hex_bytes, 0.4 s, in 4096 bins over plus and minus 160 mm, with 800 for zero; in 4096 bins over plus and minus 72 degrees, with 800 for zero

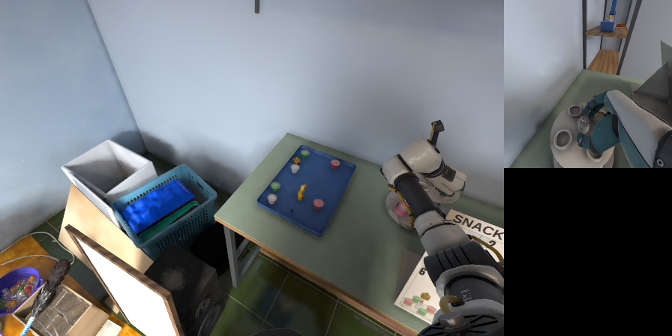R 585 560 513, 31 83 47, 85 -1 -53, 38, tips 15 20 124, 24 74 126, 6 73 126, -10 41 64, -22 40 58. Base. Head -20 43. Camera 731, 0 70 71, 100 0 0

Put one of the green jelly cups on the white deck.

7FF7FC7128008008009A08008008008008008008008008008017F38188067FA80E800800800800800
